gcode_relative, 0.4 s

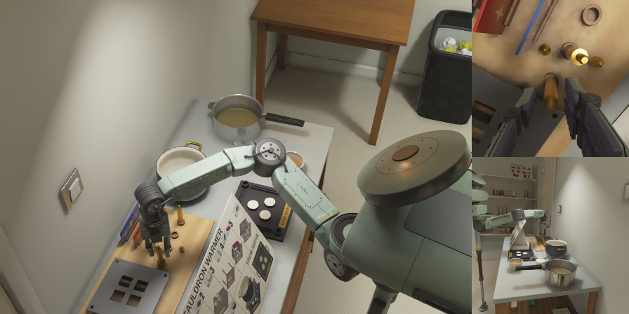R 755 189 83, 1 0 -100, -74 -68 -1, 34. Base. Camera 46 905 1506, 36 -59 -72, -86 -51 -1

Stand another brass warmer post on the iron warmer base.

G91 G1 X0.5 Y0.2 Z-4.7
